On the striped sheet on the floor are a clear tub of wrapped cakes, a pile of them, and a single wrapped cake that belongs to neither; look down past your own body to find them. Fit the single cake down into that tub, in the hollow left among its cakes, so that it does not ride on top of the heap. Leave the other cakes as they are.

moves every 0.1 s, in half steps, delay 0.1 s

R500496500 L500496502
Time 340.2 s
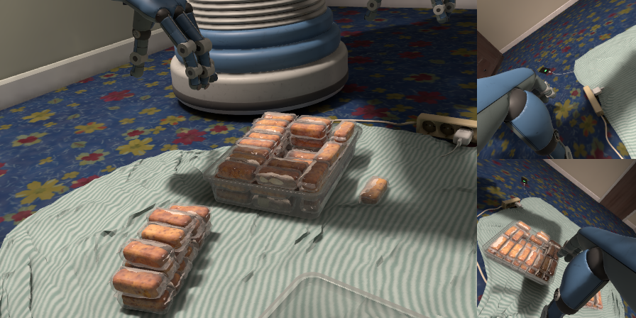C527 R459569492500600500587500451154t526483696i537667699m507668700r478668694e483417482 L604567569500600500413500549154t526517696i537333698m507332700r478331694e625423647

Ri499500500m500497500
Ri496500500m500469498r500484502
R500496502i493500499m501430477r500434490 L500498500
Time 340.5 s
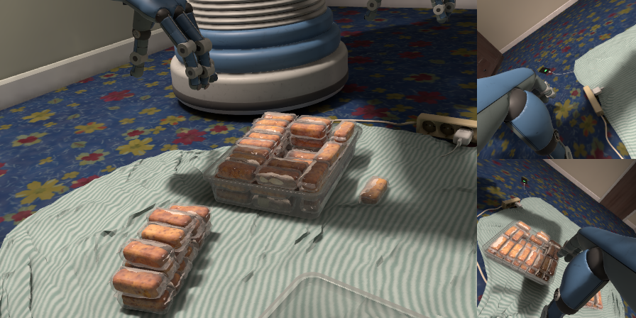C527 R459569492500600500587500451154t526483696i537667699m507667700r478668694e483416482 L604567569500600500413500549154t526517696i537333698m507332700r478331694e625423647

Ri492500499m503415440r502407454
Ri494501499m503439433r504421417
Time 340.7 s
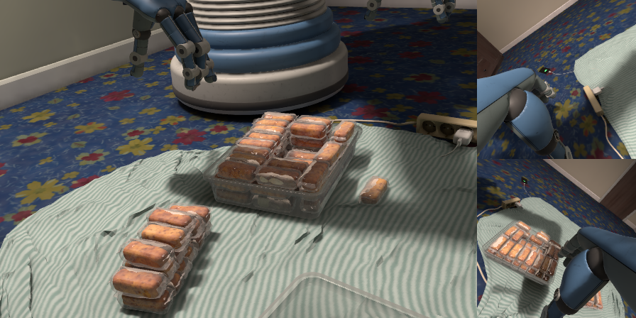C527 R459569492500600500587500451140t526483696i533666698m507631695r478642695e483416482 L604567569500600500413500549154t526517696i537333698m507332700r478331694e625423647

Rm503475453r504464427
hold
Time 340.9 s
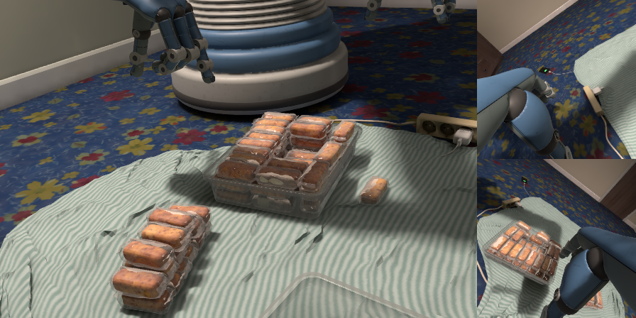C527 R459569492500600500587500451113t526483696i528667697m509576644r480571646e483416482 L604567569500600500413500549154t526517696i537333698m507332700r478331694e625423647

Rm500498490r500500489
Rm500500493
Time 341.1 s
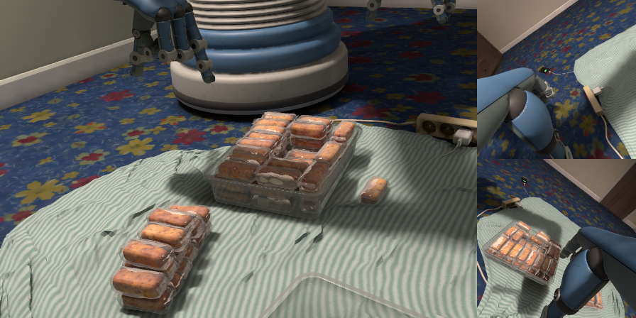C527 R459569492500600500587500451111t527482696i527668697m511571627r482564609e483416482 L604567569500600500413500549154t526517696i537333698m507332700r478331694e625423647

Rm500500495
hold
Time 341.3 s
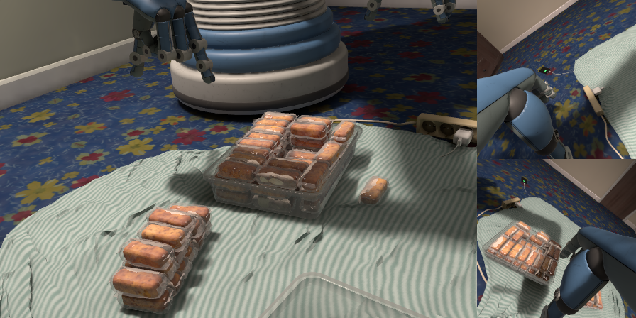C527 R459569492500600500587500451111t526482696i527668697m510570622r481564607e483416482 L604567569500600500413500549154t526517696i537333698m507332700r478331694e625423647

hold
R500502500 L500502502
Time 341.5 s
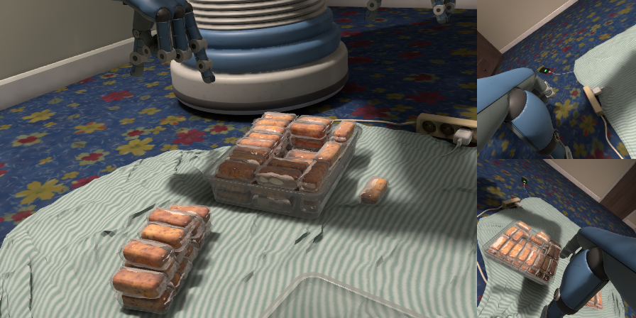C527 R459569492500600500587500451111t526482696i527668697m511570620r481564607e483416482 L604567569500600500413500549154t526517696i537333698m507332700r478331694e625423647

R500516500e500522502 L500516502e496522498
R500534502e502540502 L500534502e496540498
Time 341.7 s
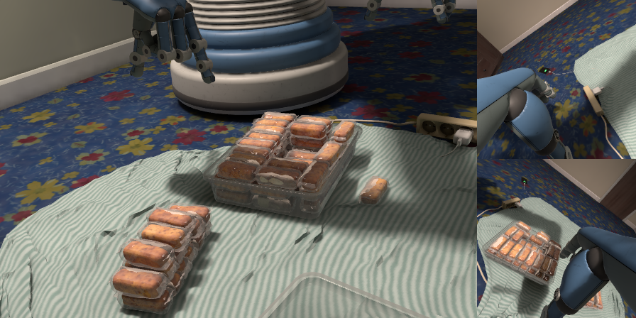C527 R459569492500600500587500451111t526482696i527668697m511570620r481564607e483417482 L604567569500600500413500549154t526517696i537333698m507332700r478331694e625423647

R500548502e502554502 L500548502e496554498
R500548502e502554500 L500548502e498554498
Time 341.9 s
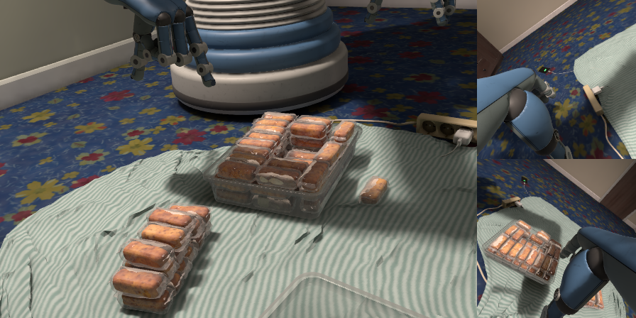C527 R459572492500600500587500451111t526482696i527668697m511570620r481564607e483419482 L604570569500600500413500549154t526517696i537333698m507332700r478331694e625426647

R500536500e500544500 L500536500e500544498
hold
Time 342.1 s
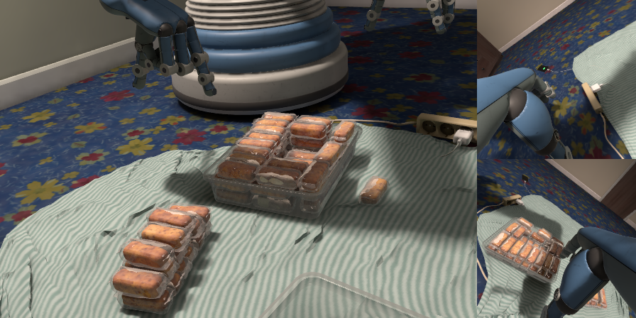C527 R459577492500600500587500451111t526482696i527668697m511570620r481564607e483424482 L604575569500600500413500549154t526517696i537333698m507332700r478331694e625431647

hold
hold
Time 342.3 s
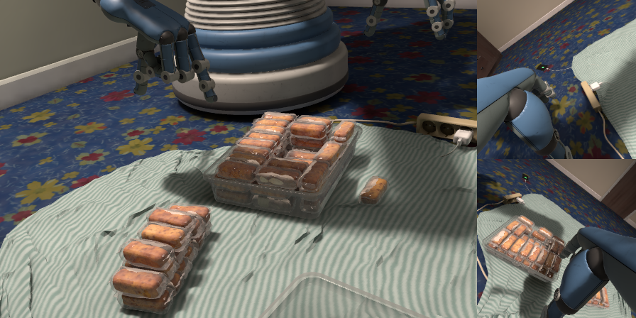C527 R459579492500600500587500451111t526482696i527668697m511570620r481564607e483427482 L604577569500600500413500549154t526517696i537333698m507332700r478331694e625434647

L500498502
hold
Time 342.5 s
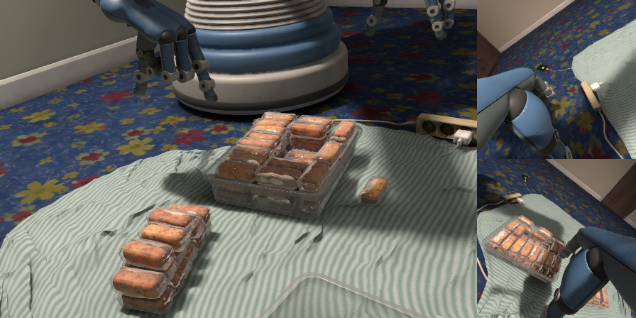C527 R459579492500600500587500451111t526482696i527668697m511570620r481564607e483427482 L604577569500600500413500549154t526517696i537333698m507332700r478331694e625433647

hold
hold
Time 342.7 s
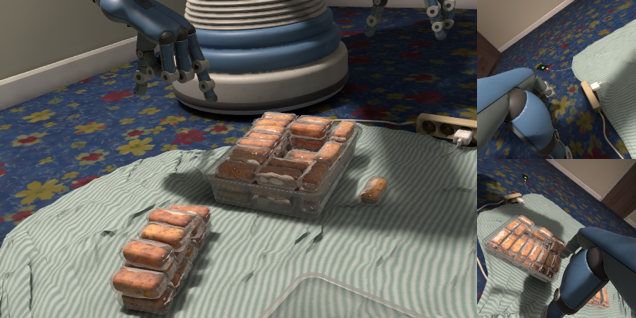C527 R459579492500600500587500451111t526482696i527668697m511570620r481564607e483427482 L604577569500600500413500549154t526517696i537333698m507332700r478331694e625433647

hold
hold
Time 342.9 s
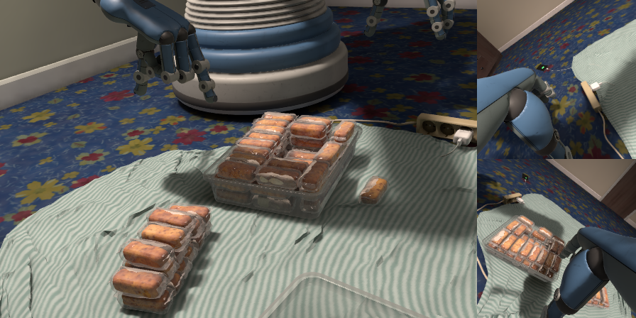C527 R459579492500600500587500451111t526482696i527668697m511570620r481564607e483427482 L604577569500600500413500549154t526517696i537333698m507332700r478331694e625434647

R525502495t500505502i499486503
R550508487498500502500t500511502i499480503
